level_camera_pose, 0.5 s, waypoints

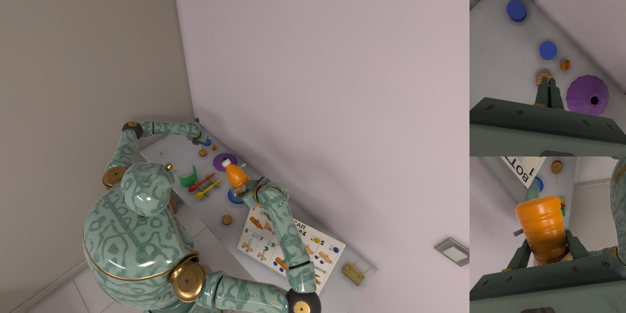R 43 819 531, -35 72 60, -74 19 -65, 64. L -201 1124 1063, 12 91 41, 96 0 -29, 3. Base. Camera 1230, 0 76 65, 100 0 0
R511705383465572560426519435064 L450781516512591541596500471003 B500500500

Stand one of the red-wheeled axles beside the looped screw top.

R511705383465572560426519435062 L450782516512591541596500471026
